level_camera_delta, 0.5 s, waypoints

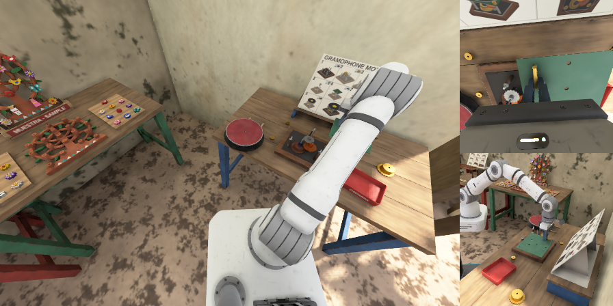R 574 560 588, -1 100 0, 83 1 -56, 8. Base. Camera 741, 0 81 58, 100 0 0

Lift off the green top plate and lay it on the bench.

R582551485499501499492 B500500500
